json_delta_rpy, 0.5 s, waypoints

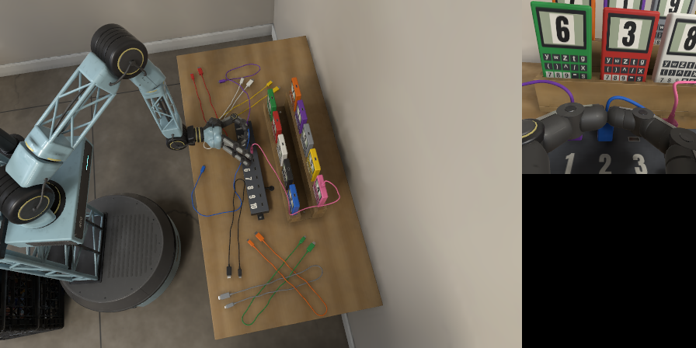R 723 316 74, 99 9 -12, 9 -100 2, 0, tips 0 -14 158, 30 125 157, 0 7 160, -30 128 154. Base. Camera 737 -374 1420, 2 35 -94, 100 -6 0

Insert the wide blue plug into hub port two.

{"arm": {"position": {"x": -0.4, "y": -0.8, "z": 3.8}, "rotation": {"roll": -0.2, "pitch": -0.2, "yaw": -0.1}, "grip": 0.13, "thumb": {"thumb_x": 0.0, "thumb_y": -7.9, "thumb_z": -1.0}, "index": {"index_x": 0.0, "index_y": 1.0, "index_z": -1.0}, "middle": {"middle_x": 0.0, "middle_y": 12.7, "middle_z": -0.5}, "ring": {"ring_x": 0.0, "ring_y": -3.0, "ring_z": 3.0}}, "base": {"forward": -0.2, "left": 0.0, "turn_left": 0.0}}
